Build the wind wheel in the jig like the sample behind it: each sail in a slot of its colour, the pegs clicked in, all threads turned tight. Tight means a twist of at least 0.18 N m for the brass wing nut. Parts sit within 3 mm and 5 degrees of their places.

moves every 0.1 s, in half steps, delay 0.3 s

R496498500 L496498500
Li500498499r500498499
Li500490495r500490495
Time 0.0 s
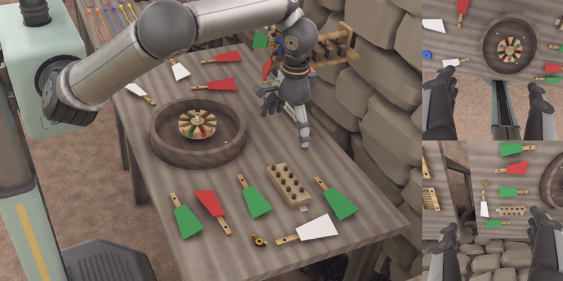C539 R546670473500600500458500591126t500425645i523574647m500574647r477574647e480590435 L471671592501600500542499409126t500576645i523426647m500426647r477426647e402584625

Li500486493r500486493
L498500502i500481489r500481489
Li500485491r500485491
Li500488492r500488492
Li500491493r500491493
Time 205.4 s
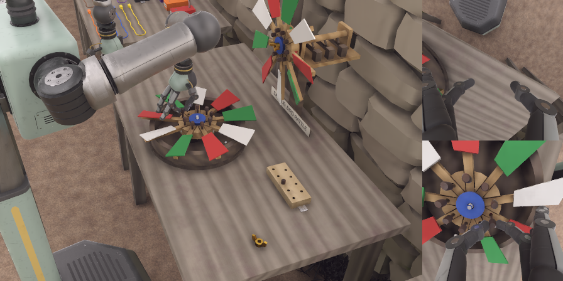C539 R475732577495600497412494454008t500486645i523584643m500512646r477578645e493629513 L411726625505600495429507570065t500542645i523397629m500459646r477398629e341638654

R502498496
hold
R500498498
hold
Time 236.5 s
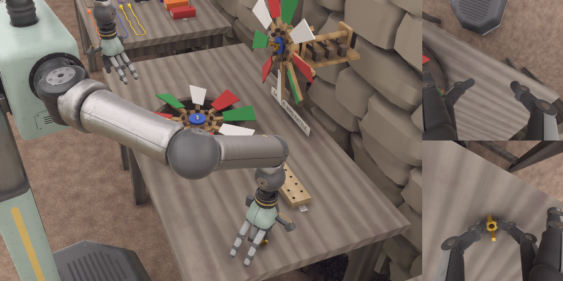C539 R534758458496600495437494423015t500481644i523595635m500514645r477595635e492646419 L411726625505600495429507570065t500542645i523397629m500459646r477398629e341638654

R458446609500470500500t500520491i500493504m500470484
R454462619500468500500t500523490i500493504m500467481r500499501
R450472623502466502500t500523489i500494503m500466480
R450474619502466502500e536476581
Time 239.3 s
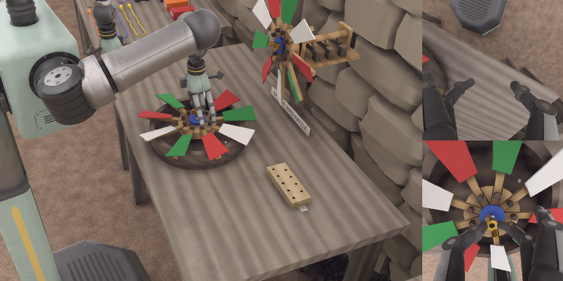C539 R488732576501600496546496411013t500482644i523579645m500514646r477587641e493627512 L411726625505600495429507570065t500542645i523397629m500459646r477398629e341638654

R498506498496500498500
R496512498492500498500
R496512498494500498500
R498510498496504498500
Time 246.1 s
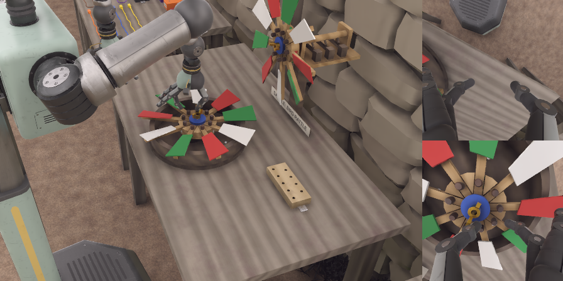C539 R483734581493600500400493497042t500470645i523603629m500530647r477603629e488620516 L411726625505600495429507570065t500542645i523397629m500459646r477398629e341638654

R499498448500454500500t500497500e517498470
R487500454500454500500
R477498462500454498500
R471498473500452498500t500501500
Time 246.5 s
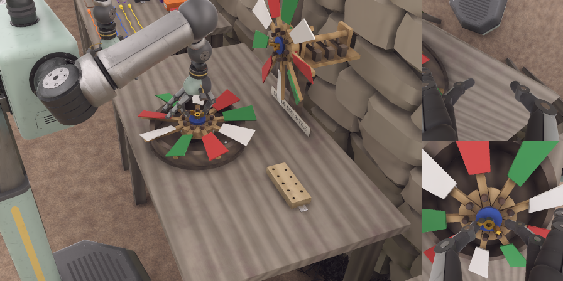C539 R486734573493600498406493466044t500468645i523603629m500530647r477603629e491620510 L411726625505600495429507570065t500542645i523397629m500459646r477398629e341638654

R468500487500454500500e494496510
R472500501498454500500t500503500e496510518
R476500514498452500500e489508526
R488500524500452502500t500503500e479498534
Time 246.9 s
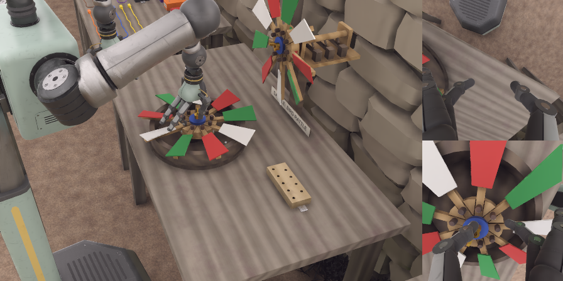C539 R482734565495600496427494432047t500465645i523603629m500530647r477603629e492616507 L411726625505600495429507570065t500542645i523397629m500459646r477398629e341638654

R497498532500452502500t500502500
R515498532500454500500t500501500
R527500529500454498500e492514520
R540498521502454500500t500499500e502520510
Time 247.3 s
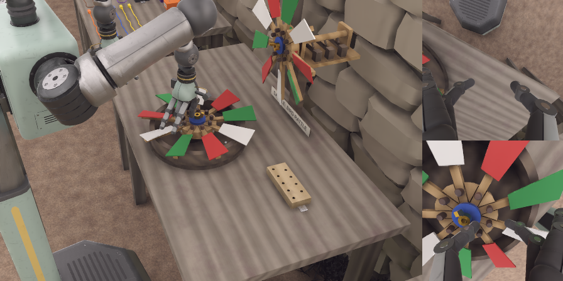C539 R478734568497600494455493411043t500469645i523603629m500530647r477603629e488616513 L411726625505600495429507570065t500542645i523397629m500459646r477398629e341638654

R548500509500454500500t500498500e506522504
R552498497500452498500e512522494
R546500487500452500500t500498500e514514486
R540498477500454500500t500498500e518510478
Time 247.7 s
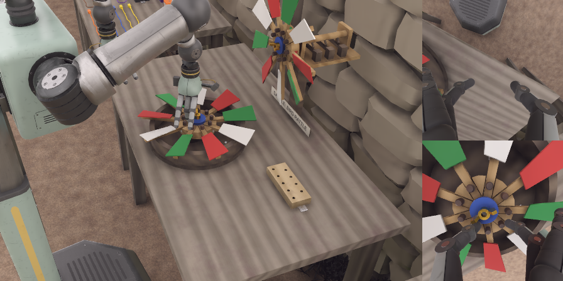C539 R485734574499600493489493401042t500470645i523603629m500530647r477603629e487619516 L411726625505600495429507570065t500542645i523397629m500459646r477398629e341638654

R531498469500454500500e519506474
R519500462500454500500e521508470
R509500462500452498500t500501500e517500470
R495500468500452498500t500502500
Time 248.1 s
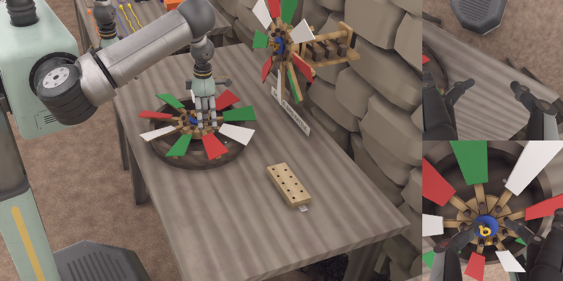C539 R494734572501600493520493402045t500467645i523603629m500530647r477603629e490621513 L411726625505600495429507570065t500542645i523397629m500459646r477398629e341638654

R482498478500454500500t500503500
R472498491500454500500
R468500503500452500500t500503500e494496510
R470500517500452500500e496510516
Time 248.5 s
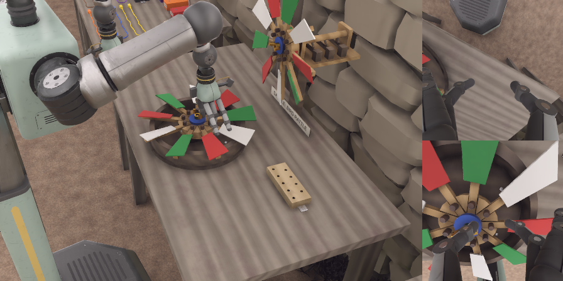C539 R496735565504600494553493416047t500465645i523603629m500530647r477603629e494620507 L411726625505600495429507570065t500542645i523397629m500459646r477398629e341638654

R473500529500452500500e489510526
R485500538500454500500t500498500
R493498544500454500500
R503498540500454500500t500497500
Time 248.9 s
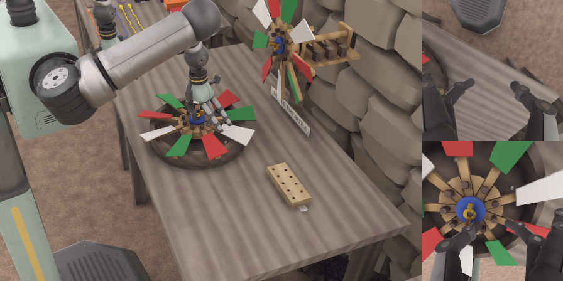C539 R490734566506600496580493440042t500470645i523603629m500530647r477603629e493619508 L411726625505600495429507570065t500542645i523397629m500459646r477398629e341638654

R507496532500454500500t500497500
R506482518502454500500
R498468506502454500500t500499500m500498500
R492474490500454500500m500495500
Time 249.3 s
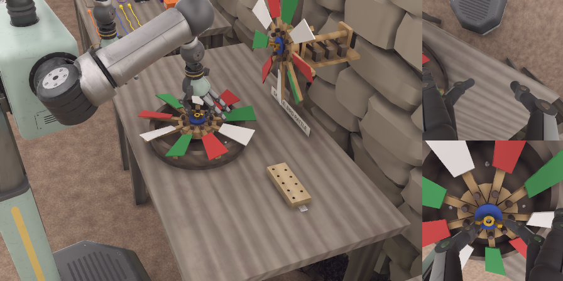C539 R489735576507600498597493476043t500468645i523603629m500530647r477603629e487619516 L411726625505600495429507570065t500542645i523397629m500459646r477398629e341638654

R484490480500456500500m500495500
R488498484500474500500t500503500m500496499
R496498492500492500500t500513497i500496503m500484495r500496503
Rt500503500i500501500m500498500r500499500
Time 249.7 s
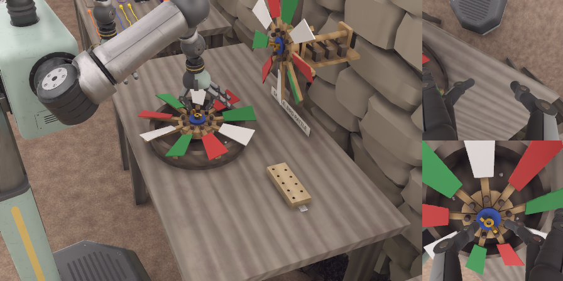C539 R488730577507600501599493511042t500467645i523603629m500527647r477603629e486613514 L411726625505600495429507570065t500542645i523397629m500459646r477398629e341638654

Rt500503500i500501499m500502501r500501499
R500502498t500502500i500502499m500500501r500502499
R500516498t500500501m500503501r500502499
R498530496t500503501m500501501
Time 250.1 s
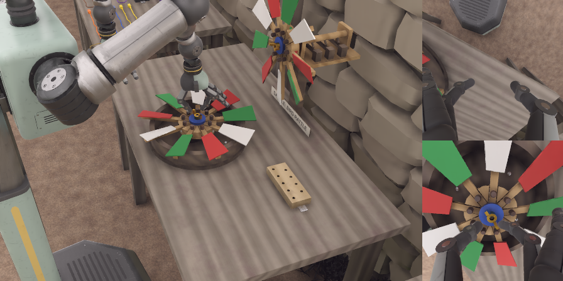C539 R487730575507600501598493519026t500473644i523600631m500517644r477600631e486612514 L411726625505600495429507570065t500542645i523397629m500459646r477398629e341638654

R498530496t500504501m500498501
R498524496t500505500m500495500
R500512498t500505500m500494500
Rt500505500m500494500
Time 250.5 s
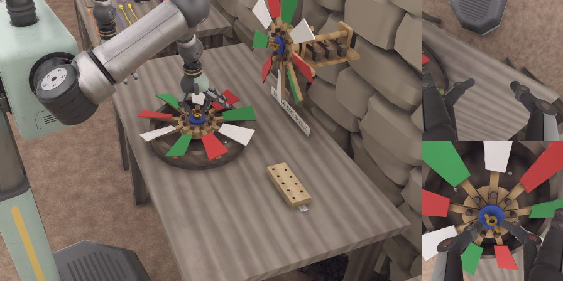C539 R487735575506600501598494518030t500474645i523603629m500522647r477603629e487616515 L411726625505600495429507570065t500542645i523397629m500459646r477398629e341638654

Rt500504500m500495500
Rt500504500m500500499
Rt500505500m500500499
R500502496500502498500t500504499m500490497r500499501
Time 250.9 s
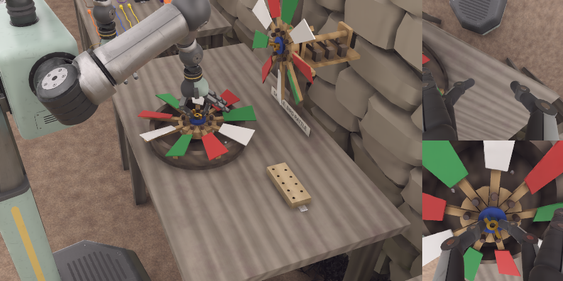C539 R487737575506600501598493518019t500480645i523602629m500517647r477603629e487617516 L411726625505600495429507570065t500542645i523397629m500459646r477398629e341638654

R500502496500520498500t500513495i500497502m500474489r500497503
R500502498500540500500t500521490i500494505m500463480r500494505
R498502498502566500500t500524488i500494505m500461477r500492506
R498502498502586500500i500494505r500494505
R498502498500594500500i500494505r500494505
